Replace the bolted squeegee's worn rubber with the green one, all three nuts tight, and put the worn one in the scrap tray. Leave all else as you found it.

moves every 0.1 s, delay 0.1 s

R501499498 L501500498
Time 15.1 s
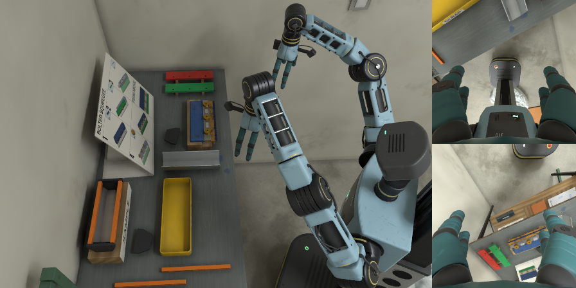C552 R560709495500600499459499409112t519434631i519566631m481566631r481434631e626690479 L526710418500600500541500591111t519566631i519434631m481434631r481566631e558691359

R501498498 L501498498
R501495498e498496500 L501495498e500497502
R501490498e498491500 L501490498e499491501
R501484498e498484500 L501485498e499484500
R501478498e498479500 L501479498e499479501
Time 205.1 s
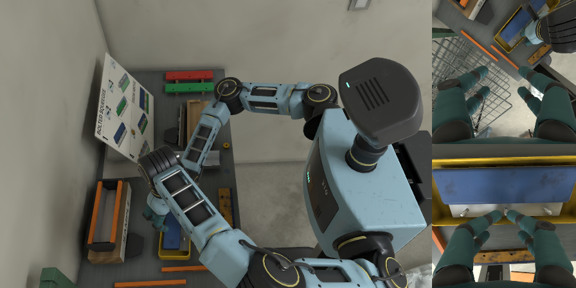C552 R476764381500600500503500600006t518489631i519512631m481527631r481472631e511691448 L470705348501600500579500562041t519528632i519470632m481470632r481530632e518643289

R488490523500536500500m500488500r500513500 L494579497501536501500t500499499i500502499m500502499r500498499e484538500
R483495535500550500500t500501499i500496499m500497499r500504499 L493579498501536500500i500501500m500501500r500499500e484542504
R480498543500559500500t500513493i500479489m500480491r500520491 L493579498501535500500e485545507
R481499550500564500500t501500500i500499500m500496500r500504499 L494578498500529501500e487543511
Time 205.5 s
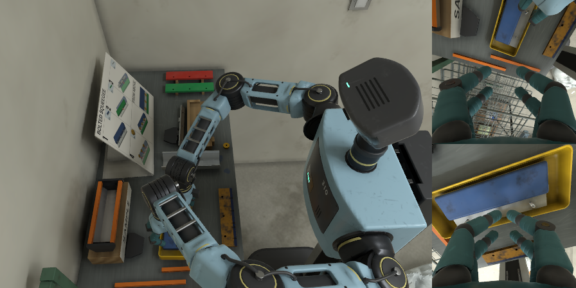C552 R472760389500600499543501590003t518490630i519509630m481516631r481484631e514690453 L467731347501600500597499525036t519526630i519473631m481473631r481526631e513656290

R484500554501565500500t500506497i500490495m500487495r500514495 L496576499500521501500t500500501
R489500556501564500500t500513493i500480488m500483491r500518491 L498565499500513501500
R493500555501562500500t500496502i500506502m500504503r500496503 L500551499
R496504545500550500500 L500533499
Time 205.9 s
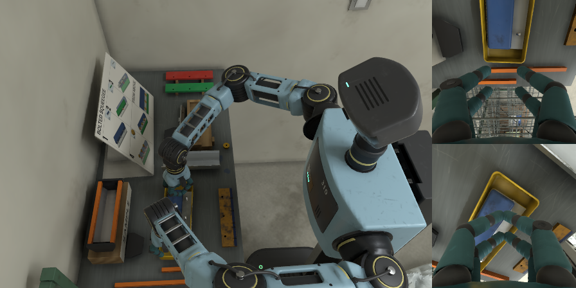C552 R466760406500600500592500539000t519494629i519505628m481506627r481495627e520690462 L466755347501600500600499501036t519526631i519473631m481473631r481526631e510669293

R499509530500534500500 L501517499
R500510515501518500500
R501507506501507500500
hold
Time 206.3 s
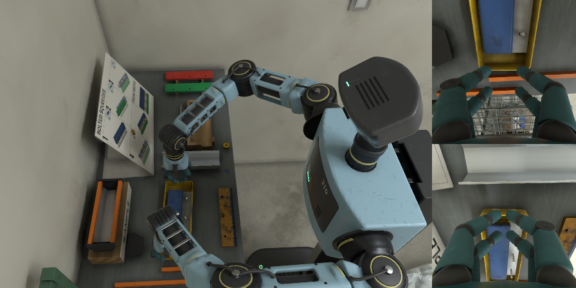C552 R465763416500600500600500501006t519489631i519511631m481511631r481489631e522691465 L466762347501600500600499500036t519526631i519473631m481473631r481526631e510672294

hold
hold
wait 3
L502499498
hold
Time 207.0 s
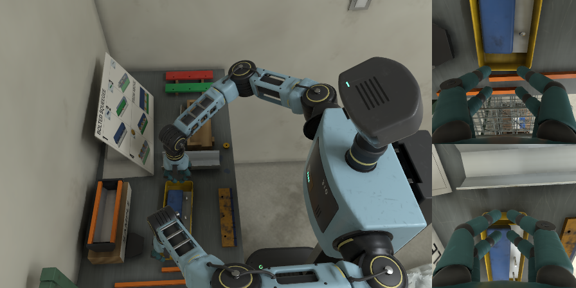C552 R465763417500600500600500501007t519489631i519512631m481511631r481488631e523691465 L466761346500600500600500500036t519526631i519473631m481473631r481526631e510671294

hold
L501499499
hold
hold
Lt500488500i500511500m500487500r500512500
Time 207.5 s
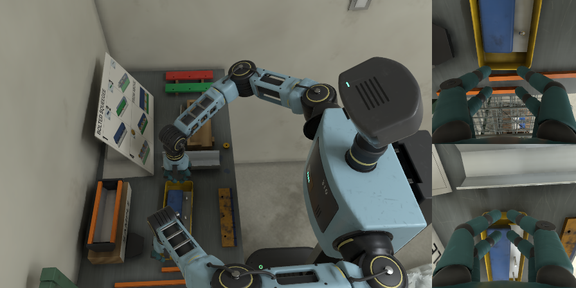C552 R465763417500600500600500501007t519489631i519512631m481511631r481488631e523691465 L466761346500600500600500500036t519526631i519473631m481473631r481526631e510671294

Lt500485500i500516500m500474500r500526500
Lm500477500r500523500
Lm500476497r500524497
Lm500474494r500525494
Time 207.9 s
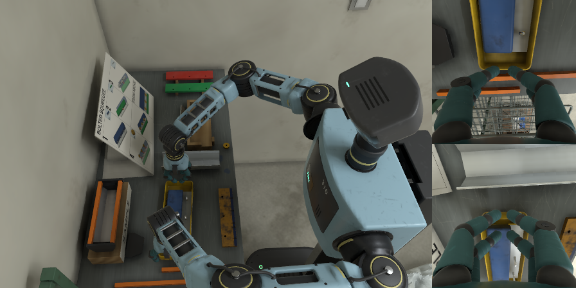C552 R465763417500600500600500501007t519489631i519512631m481511631r481488631e523691465 L466761346500600500600500500007t519512631i519488631m481449631r481550631e510671294

Li500501500m500478494r500522494
Lm500482494r500517495
Lm500486495r500513496
Lm500489495r500511496
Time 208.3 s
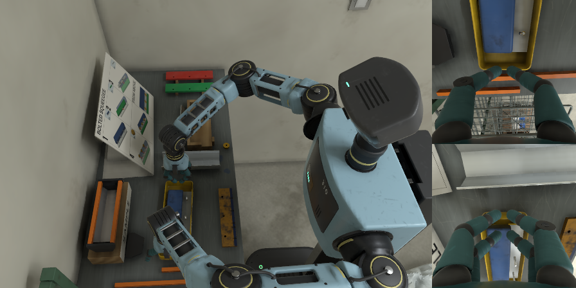C552 R465763417500600500600500501007t519489631i519512631m481511631r481488631e523691465 L466761346500600500600500500006t519511631i519489631m481425625r481574625e510671294

Lm500490495r500510495
Lm500490495r500510495
Lm500492495r500509495
Lm500493495r500508495
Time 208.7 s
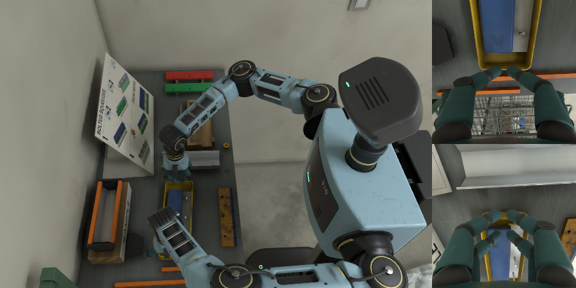C552 R465763417500600500600500501007t519489631i519512631m481511631r481488631e523691465 L466761346500600500600500500006t519511631i519489631m481412619r481586620e510671294

Lr500506496
R501504499 L501504500498500501500
R499512498 L501513501495500501500
R499517498 L501520501493500500500m500499499
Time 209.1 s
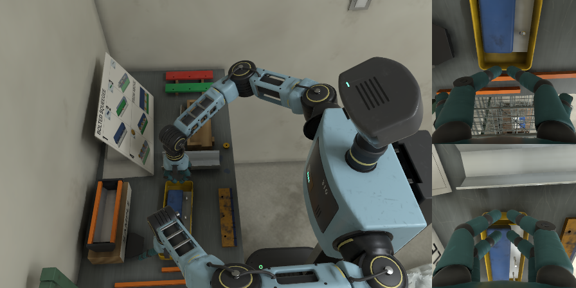C552 R465765416500600500600500501007t519489631i519512631m481511631r481488631e522691465 L466763346500600498600500500006t519511631i519489631m481409616r481592616e510672295

R499518498 L501522501493500500500
R500515499 L501519501
R501513499 L501516500
R501512499 L501514499
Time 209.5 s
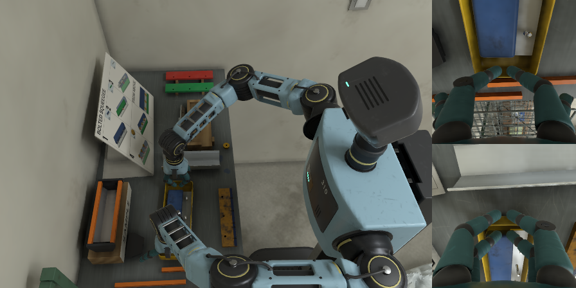C552 R465770416500600500600500501007t519489631i519512631m481511631r481488631e522693463 L466770347500600492600500500006t519511631i519489631m481408615r481592615e509677300

R501512499 L501514499
R501510499 L502511499
L501507499
hold
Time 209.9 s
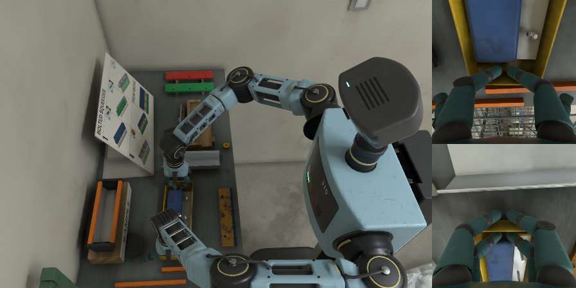C552 R465774416500600500600500501007t519489631i519512631m481511631r481488631e522695462 L466774347500600492600500500006t519511631i519489631m481408615r481592615e509679301

hold
hold
R501499498 L501499501
R501499496 L501499502
R501499495 L501499504
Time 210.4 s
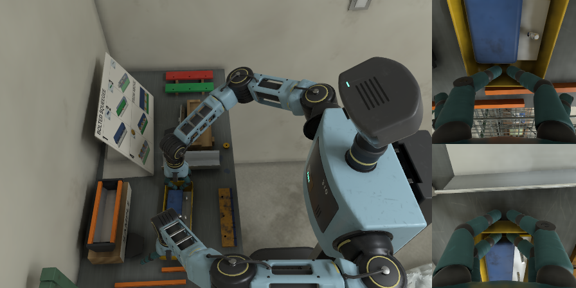C552 R465774416500600500600500501007t519489631i519512631m481511631r481488631e521695462 L466774347500600492600500500006t519511631i519489631m481408615r481592615e509680302

R501499494 L501499504
hold
hold
L502499501500500500500
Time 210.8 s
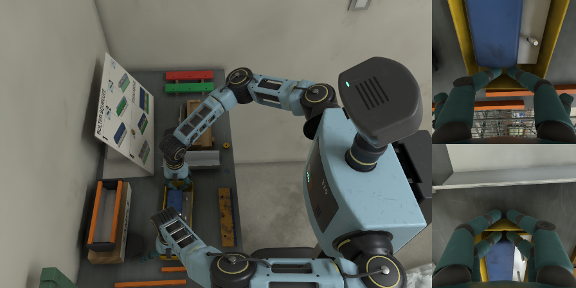C552 R465774415500600500600500500007t519489631i519512631m481512631r481488631e521695462 L466774348500600492600500500006t518511631i519489631m481408615r481592615e509680303

Lt500499499
Li500500499
Lt501499499
R501499496
R501499494 L501499503
L501499504
R501499494
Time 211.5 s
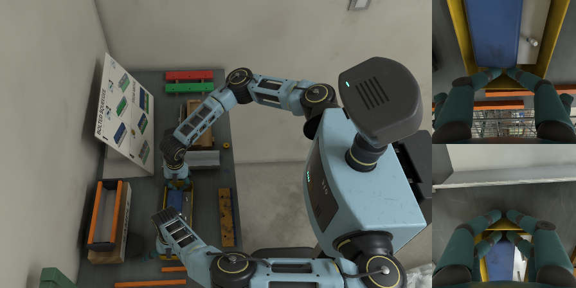C552 R465774415500600500600500500007t519489631i519512631m481512631r481488631e521695461 L466774348500600491600500500005t519511631i519489631m481408615r481592615e509680303

L502499504t500501501i500500501
L502499504
Lt500501502i500501502
Rm500500499
L502499504t501501501
R501496494 L502497504t502500500i500501500
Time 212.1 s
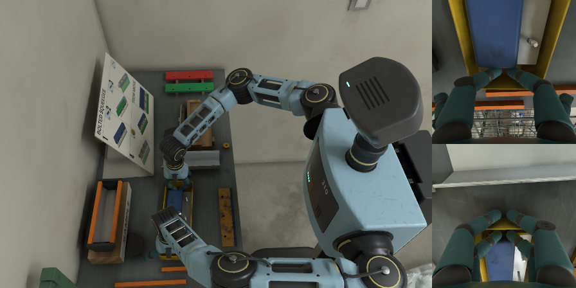C552 R465774415500600500600500500007t519489631i519512631m481512631r481489631e521695461 L465774348500600491600500501006t518512632i519489632m481408615r481592615e509680303

R501493494 L502494504
R501490494 L502492504
R502489494 L502490504
Rm500500501
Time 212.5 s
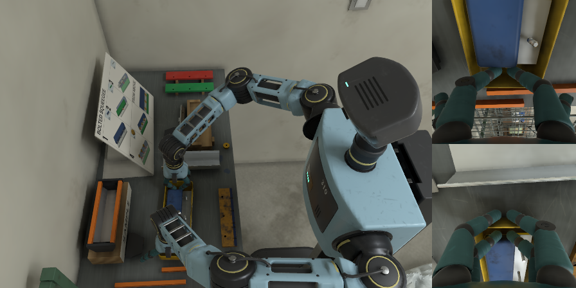C552 R464772415500600501600500500007t519489631i519512631m481512631r481488631e521695462 L465772348500600491600500501006t519512632i519489633m481408615r481592615e509679303

L503494503
Lt500499498i500500498
L502497504t500498497i500499497
Lt500498496i500498497
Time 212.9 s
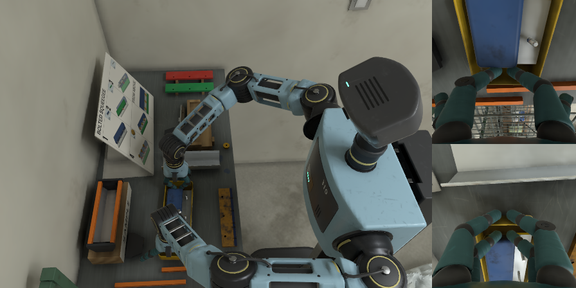C552 R465772415500600501600500500007t519489631i519512631m481512631r481488631e521694462 L466771348500600491600500501006t518511631i519489631m481408615r481592615e509678302

Lt501498497i500499496
Lt501499499i500500498
Lt502500502i500501500 B502500500
Rm500500499r500501500 B503500500
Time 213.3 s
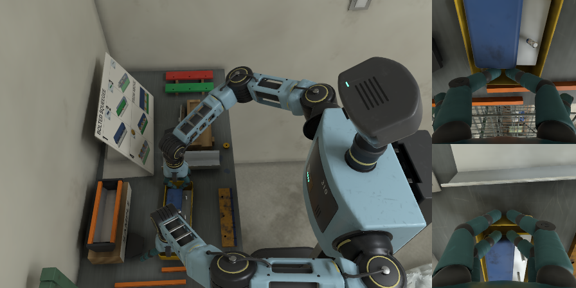C552 R465772415500600501600500500007t519489631i519512631m481512631r481488631e521694462 L465771348500600491600500501005t518510629i519488629m481408615r481592615e509678302

hold
hold
hold
hold
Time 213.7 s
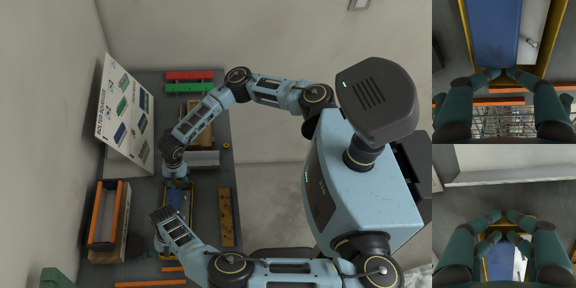C552 R464772415500600501600500500007t519489631i519512631m481512631r481489631e520694462 L465771348500600491600500501005t519510631i519488630m481408615r481592615e508678302

R502492494 L502492504
R501486494m500499500 L501487504
R501481494 L501481504
R502478494 L503479504
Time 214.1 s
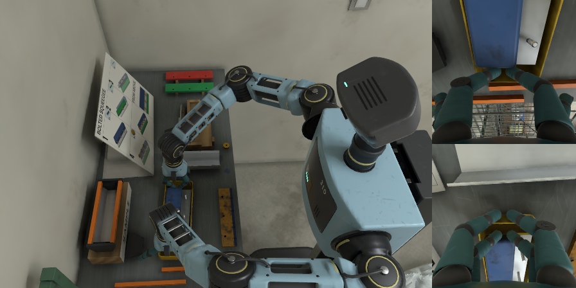C552 R464769415500600501600500500007t519489631i519512631m481512631r481489631e520693463 L465768348500600491600500500005t519510631i519488630m481408615r481592615e508676302

R504478494r500499500 L505478503
R507480494 L509480504501499500500
R511482494499498500500 L515482504
R515484495 L520484505501498500500
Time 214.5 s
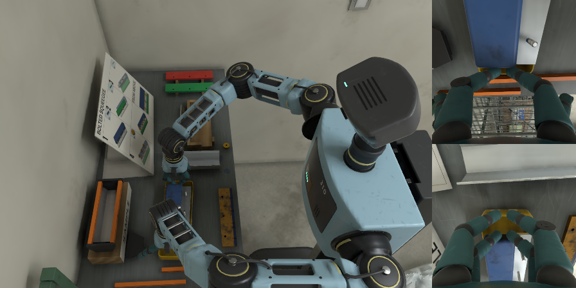C552 R465763415500600501600500500007t519489631i519512631m481511631r481488631e521691465 L467762348500600491600500501005t519510631i519488630m481408615r481592615e508672299

R519485495499497500500 L525485505501498500500
R521486495499497500500 L527486505501497500500
R520488495499497500500 L525488505
R518490495 L522490505501498500500
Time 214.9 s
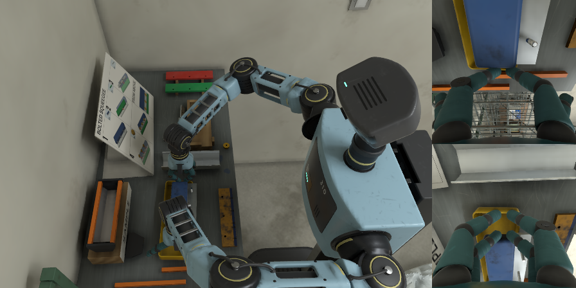C552 R471759415499600501600501503007t519489631i519512631m481511631r481488631e525689469 L474758349500600491600500504005t519510631i519488630m481408615r481592615e509667296

R512493495r500501500 L514493505
L508495504
hold
hold
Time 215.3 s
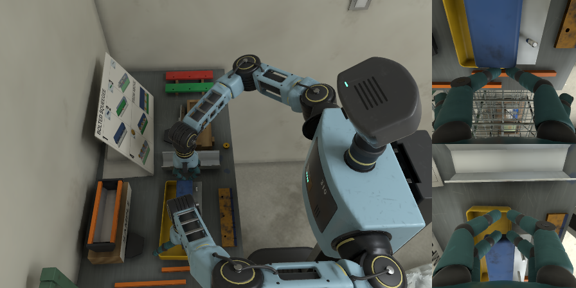C552 R474758415500600501600500504007t519489631i519512631m481511631r481488631e526689470 L478757349500600491600500505005t519510631i519488630m481408615r481592615e509665294

R502498494499499500500
hold
hold
B500498500
B499491500
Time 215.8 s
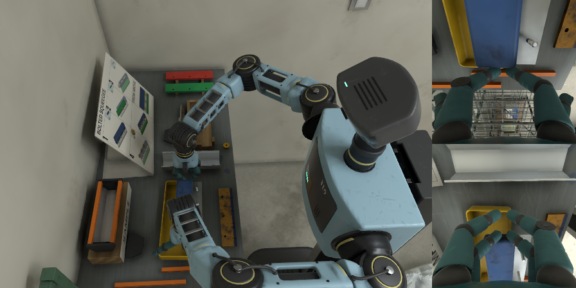C552 R474758415500600501600500504007t519489631i519512631m481511631r481488631e526689470 L478757349501600491600500505005t519510631i519488630m481408615r481592615e509665295

Rr500501499 B499480500
B498469500
B497460500
B497453499
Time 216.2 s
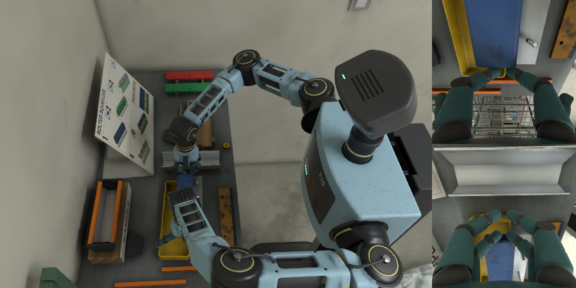C552 R474757426500600501600500504007t519489631i519512631m481511631r481488631e526689482 L478757360501600491600500505005t519510631i519488630m481408615r481592615e510665306

B497446499
Rm500500499 B496442499
B496439500
B496439500
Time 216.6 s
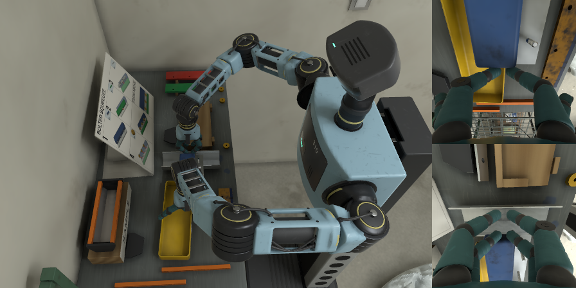C552 R474758451500600501600500504007t519489631i519512631m481512631r481489631e527689505 L478757384501600491600500505005t519510631i519488630m481408615r481592615e510665330

L502498504 B496440499
B496444499
B496449499
Rm500499500 B497456500
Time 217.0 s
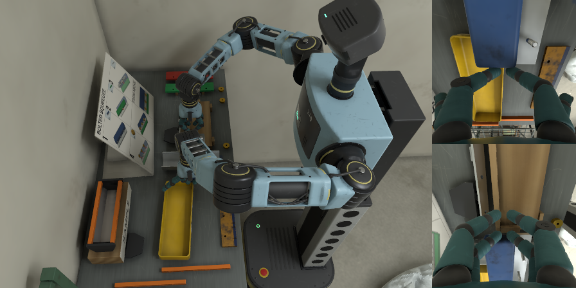C552 R475758475500600500600500504007t519489631i519512631m481512631r481489631e527689529 L479757409501600491600500504005t519510631i519488630m481408615r481592615e510665353

B498464500
B498474500
Rm500499500 B499485500
Rr500500501
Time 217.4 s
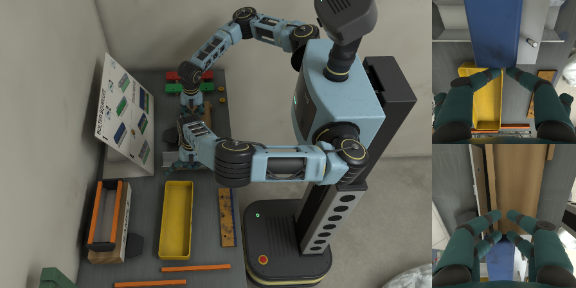C552 R475758487500600500600500504007t519489631i519512631m481512631r481489631e527689541 L479757420501600491600500504005t519510631i519488630m481408615r481592615e510665365

hold
hold
hold
hold
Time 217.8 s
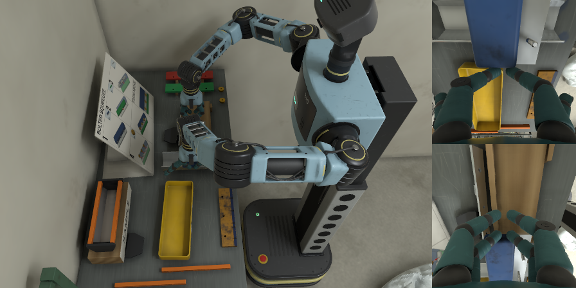C552 R475757486500600501600500504007t519489631i519512631m481512631r481488632e527689541 L479757419501600491600500505005t519510631i519488630m481408615r481592615e510665365

R503499504r500500499 L503498514
R504499511 L503499521
R505499519 L505499529
R506499525 L506499535
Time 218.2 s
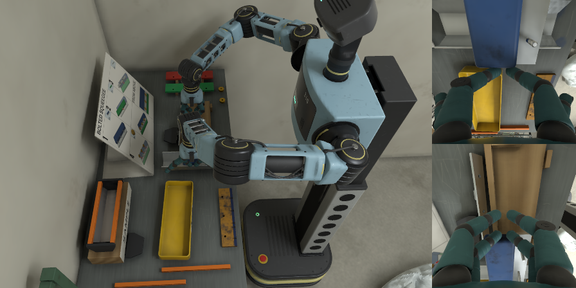C552 R476758490500600500600500504007t519489631i519512631m481511631r481488631e530688543 L479757424501600491600500505005t519510631i519488630m481408615r481592615e510666369

R507499529r500501500 L507499539
R507499531 L507500541
R507499531 L507500541
R507500531 L507500540
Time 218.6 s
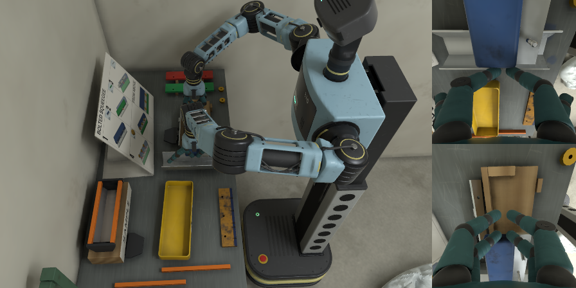C552 R477758502500600500600500504007t519489631i519512631m481511631r481488631e536686548 L481758435501600490600500505005t519510631i519488630m481408615r481592615e510669378

R507501530 L506500540
R506502529 L506500539
R504503525 L505502535
R503504520 L504504530
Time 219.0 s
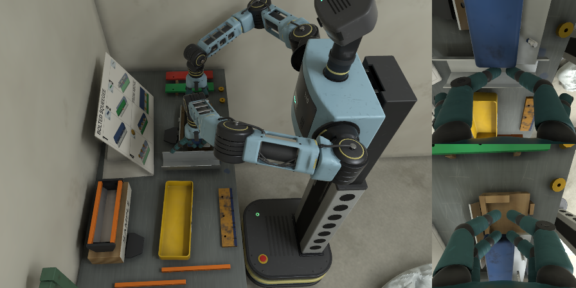C552 R479759513500600500600500504007t519489631i519512631m481511631r481488631e543684552 L482759447501600490600500504005t519510631i519488630m481408615r481592615e511672388

R502506516 L503506526
R502507513 L502508523
R501508511m500501500 L501508521
R501508510 L501508519t500502500i500501502e507519521
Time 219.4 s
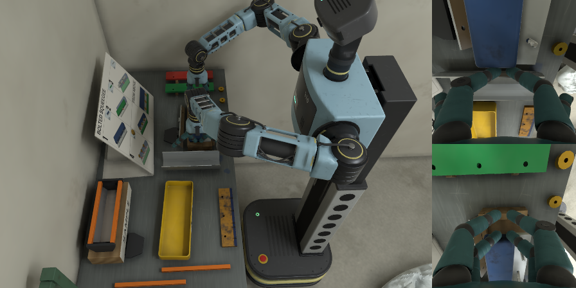C552 R479762520500600500600500504007t519489631i519512631m481511631r481488631e545684553 L482762453501600491600499504005t519510631i519488630m481408615r481592615e513677395

R501506505r500502499 L501505515t500502501i500502503e506516515
Lt500503501i500504503
R501499496500499500500
R501498494 Lt501499500i500501501
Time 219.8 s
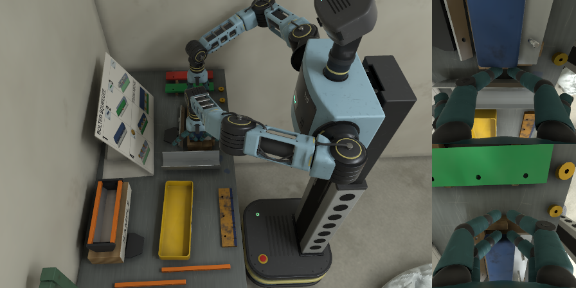C552 R479764523500600500600500504007t519489631i519512631m481512631r481489631e545684553 L482763456501600491600500505006t518513632i519491633m481408615r481592615e514680397

Rm500499500 L503498503t502497499i500499499
hold
R501500493 L504499503501500500500
R500502492499498500500r500500499 L505501502501499500500
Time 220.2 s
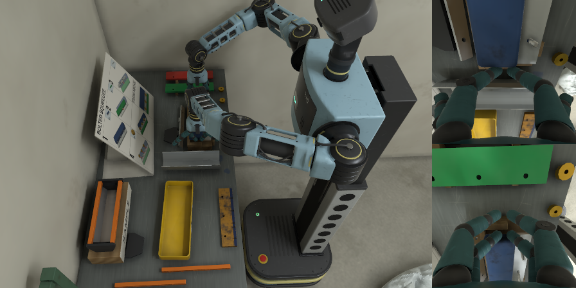C552 R479764523500600501600500504007t519489631i519512631m481512631r481489631e545685553 L482764456500600491600500505006t518512632i519489633m481408615r481592615e514680397

R500504491 L505503501501498500500t500499500i500500498
R500504491 L505504501t500499499i500499497
R501504492r500501500 L503504502t501498499i500498497
R501504493 L503503503i500499496
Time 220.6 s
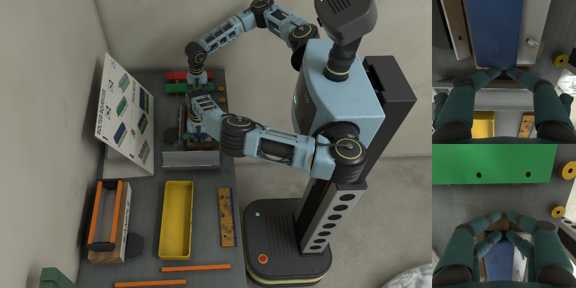C552 R478765522500600501600500505007t519489631i519512631m481511631r481488630e544685553 L483765456501600491600500507006t518510631i519488631m481408615r481592615e514681397

L502502503t503500499i500501497
R501501494r500501500 L502502503t503502500i500502499
hold
hold
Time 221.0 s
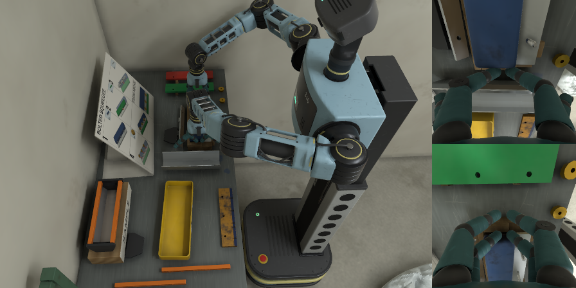C552 R478766522500600501600500505007t519489631i519512631m481512631r481489631e544686553 L483766456501600491600500507005t519510630i519489629m481408615r481592615e514681397

Lt499501502i500501504
Lt499502503i500504503
Rm500499499r500500501 Lt498503503i500507502
R501498493 L503499503t500503502i500505502
R501497493 L504498503t501502501i500503501
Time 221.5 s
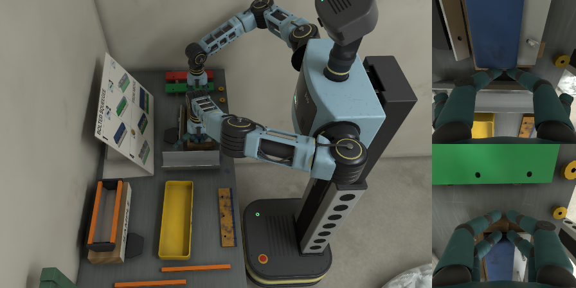C552 R478766522500600500600500505007t519489631i519512631m481512631r481489631e544686553 L483766456501600491600500507005t517512633i519491632m481408615r481592615e514681397

R502497493500498500500 L505499503500500500500t503500499i500501500
R502498493 L505500503
R502499493 L505501503
R502501493 L504502503t501497498i500494498
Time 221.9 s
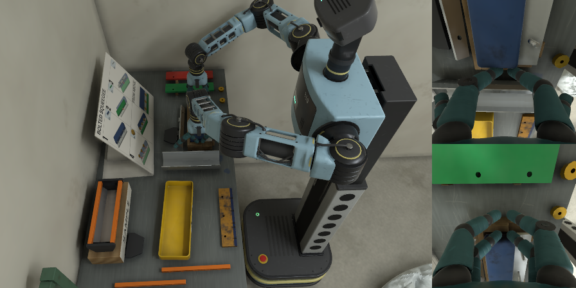C552 R479766522500600501600500506007t519489631i519512631m481512631r481489632e544686553 L483766456501600491600500507005t518513632i519491633m481408615r481592615e514681396

Lt501496497i500489498
Rr500500499 Lt501495497i500489498
Lt501497498i500490498
Lt501501501i500494499
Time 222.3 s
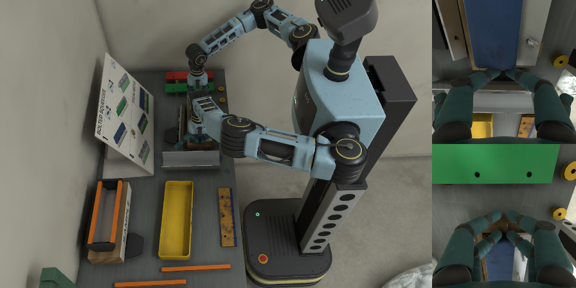C552 R479767522500600501600500506007t519489631i519512631m481512631r481489631e544686553 L484766456501600491600500507006t518508629i519485630m481408615r481592615e514681397

Lt502504503i500499501
Rm500499500
R501498493
R501497494 L502498504
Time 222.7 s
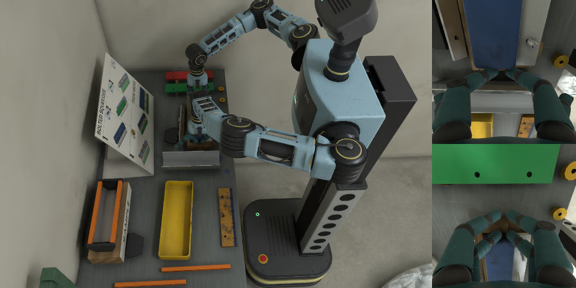C552 R479767522500600501600500506007t519489631i519512631m481511631r481488631e544686553 L484766456501600491600500507009t519510631i519485630m481408615r481592615e514681396

hold
L503499505
R502499494 L503500505
R502500494 L503501504
L503502504
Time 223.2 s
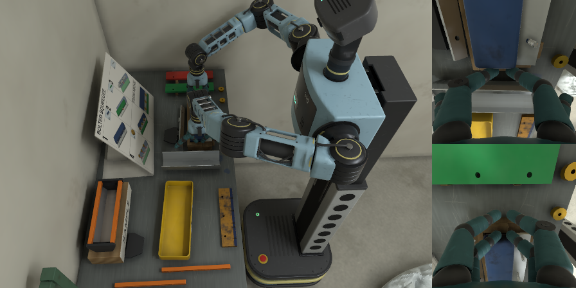C552 R479767522500600501600500506007t519489631i519512631m481511631r481488631e544686553 L484766456501600491600500507009t519510631i519485630m481408615r481592615e514681397

R501500494
R501499493499499500500r500501500
hold
hold
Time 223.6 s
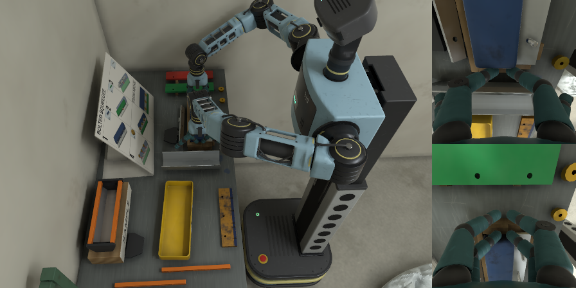C552 R479767523500600501600500506007t519489631i519512631m481511631r481488631e544686553 L484767456501600491600500507009t519510631i519485630m481408615r481592615e514682397

L501498503
R501499493 L500498503
R501499493499500500500m500500499
L500498503
Rr500501500
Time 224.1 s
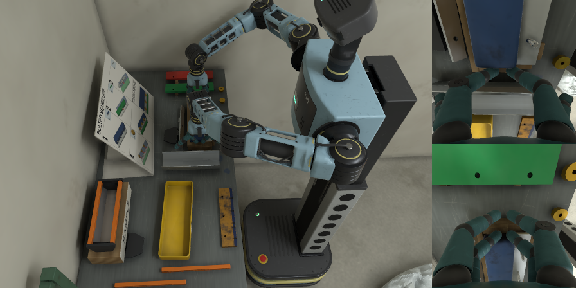C552 R479767522500600501600500506007t519489631i519512631m481512631r481489631e544686553 L484767456501600491600500507009t519511632i519485630m481408615r481592615e514682397

hold
Rm500500501
hold
R502499494
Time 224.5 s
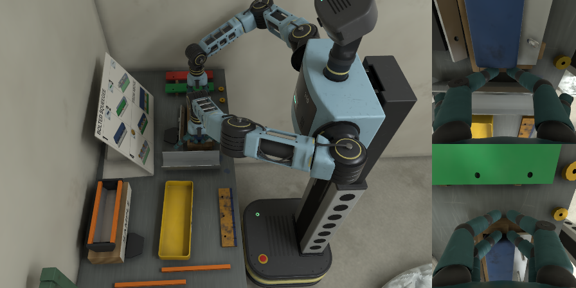C552 R479767522500600501600500506007t519489631i519512631m481512631r481489631e544686553 L483767456501600491600500507010t519511632i519485630m481408615r481592615e514682397

R502499495m500499500 L502498503
R501499496 L502498502
R501499497 L502498501
R501499498
R501499499 L502498500t499500499i500506501
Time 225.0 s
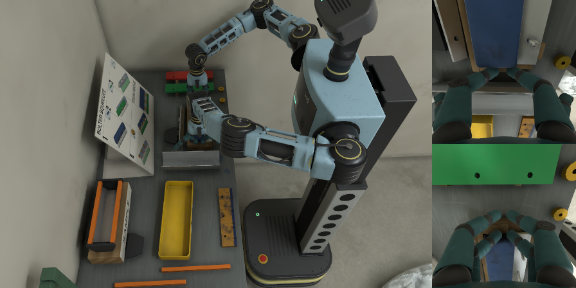C552 R479767523500600500600500506007t519489631i519512631m481512632r481489631e544686553 L484767456501600491600500507010t519511632i519485630m481408615r481592615e514682397

Rm500500499 Li500510502
R501499499 L502498499t499499498i500511501
R501499500r500500499 L502499498t500498498i500512500
R501499499 L501499499i500509499
